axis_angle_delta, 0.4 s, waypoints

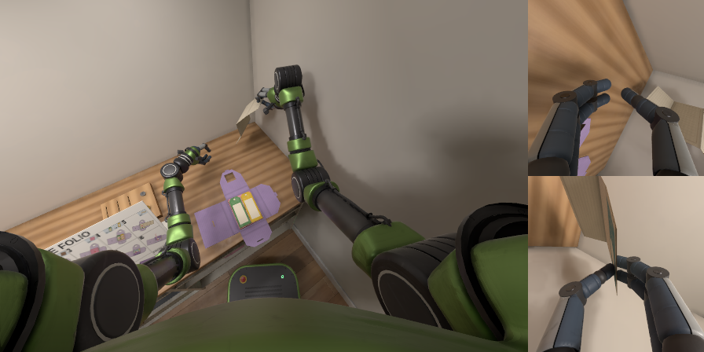R 803 -32 1162, 68 53 -50, 15 57 81, 0, tips 0 -8 145, 12 5 146, -12 5 146. L 709 257 923, 65 -35 -68, 60 -32 73, 14, tips 0 16 145, 12 -15 147, -12 -15 147. Base. Camera 104 -3 1643, 53 -3 -85, -6 -100 0

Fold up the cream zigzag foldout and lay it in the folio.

right position: 0.0 0.0 7.0; rotation: -0.11 0.98 0.16 0.1; thumb: 0.0 1.1 -0.5; index: 0.0 -0.8 -0.4; middle: 0.0 -0.9 -0.4
left position: 0.0 0.0 7.0; rotation: -0.09 0.93 -0.36 0.1; gripper: 1.5; thumb: 0.0 0.0 0.0; index: 0.0 0.0 0.0; middle: 0.0 0.0 0.0
